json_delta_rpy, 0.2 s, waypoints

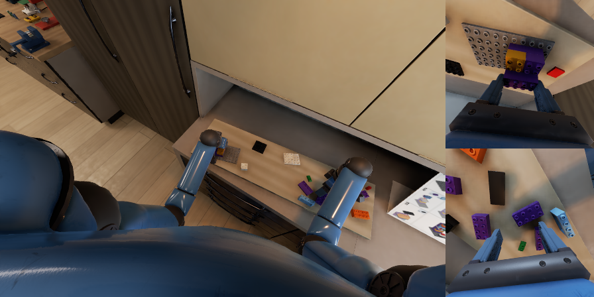R 448 -377 822, 0 0 -100, -74 68 0, 76. L 566 146 835, 50 -3 -86, 5 100 0, 62. Base. Camera 95 15 1596, 50 12 -86, 23 -97 0

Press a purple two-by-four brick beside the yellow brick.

{"right": {"position": {"x": 4.2, "y": -60.7, "z": 0.0}, "rotation": {"roll": 0.0, "pitch": 0.0, "yaw": -6.0}}, "left": {"position": {"x": 1.5, "y": 0.5, "z": 2.0}, "rotation": {"roll": 0.2, "pitch": 0.2, "yaw": -0.1}, "grip": 0.78}, "base": {"forward": -0.5, "left": 1.0, "turn_left": 0.0}}
